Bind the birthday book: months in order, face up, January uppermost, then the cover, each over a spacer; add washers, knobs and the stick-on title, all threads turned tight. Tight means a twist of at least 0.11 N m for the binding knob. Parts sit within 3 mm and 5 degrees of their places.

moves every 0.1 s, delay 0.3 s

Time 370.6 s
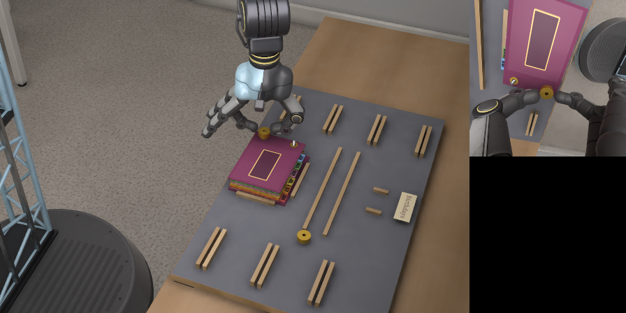C542 R509732531501600501401501517024t500474658i530615665m500522660r470616664e491555567

R500499498500456499500r500504496
R500500500499455500500i500502498r500503497
R500500500499455500500i500504496e500496494
R501500500500455500500i500504496
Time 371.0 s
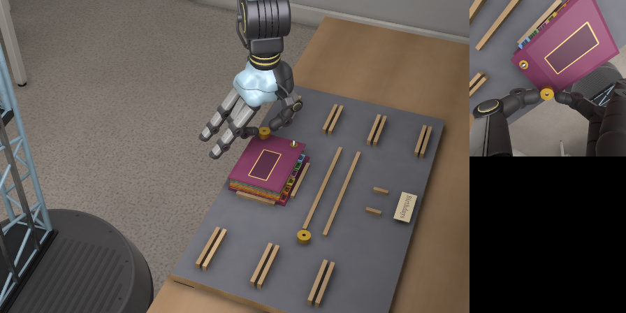C542 R509733530501600501413501450024t500475658i530623659m500522660r470620661e491554564

R501499499500455499500r500503497e501497486
R500499499500455499500i500504496r500503497
R500500500500454499500r500503497
R500500500500453500500r500503497
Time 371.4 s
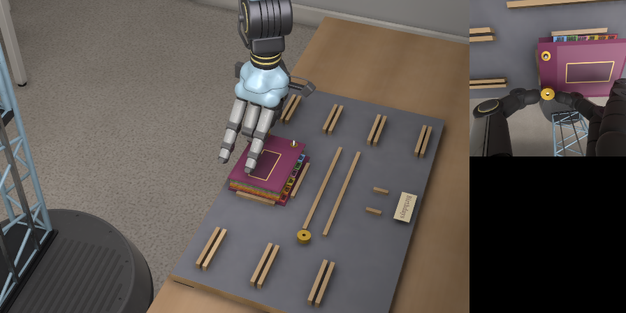C542 R509733530500600501453501412024t500475658i530622659m500522660r470619662e491553561

R501500500500452500500
R500500500500452500500r500505496e500496480
R500500500500450499500
R500500500500446499500r500506495
